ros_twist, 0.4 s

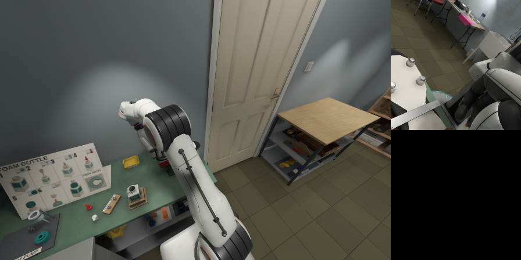R 553 44 219, -5 -3 -100, -88 -46 6, 13, tips 24 42 155, 25 91 157, 9 62 106, -14 57 94, -30 56 84. Base. Camera 17 117 835, 67 -36 -65, -47 -88 0

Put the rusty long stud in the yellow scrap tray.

twist: {linear: {x: -0.001, y: -0.001, z: -0.043}, angular: {x: 0.00, y: 0.00, z: 0.00}}
gripper: {position: 0.013}
thumb: {thumb_x: 0.000, thumb_y: 0.000, thumb_z: 0.000}
index: {index_x: 0.000, index_y: 0.000, index_z: 0.000}
middle: {middle_x: 0.000, middle_y: 0.000, middle_z: 0.000}
ring: {ring_x: 0.000, ring_y: 0.000, ring_z: 0.000}
little: {little_x: 0.000, little_y: 0.000, little_z: 0.000}
cmd_vel: {linear: {x: 0.000, y: 0.000}, angular: {z: 0.000}}
